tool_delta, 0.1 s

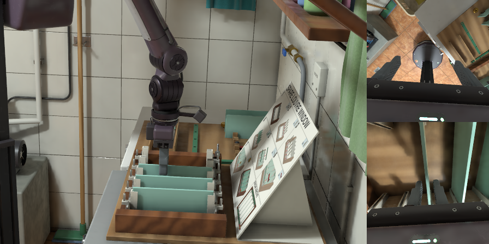R -27 578 1358, 0 100 0, -4 0 -100, 23. L -143 190 2022, 0 100 0, 68 0 -74, 110. Base. Camera 669, 1 32 95, 100 -4 0

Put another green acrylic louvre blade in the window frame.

R500500500500500500502 L500500500 B500500500
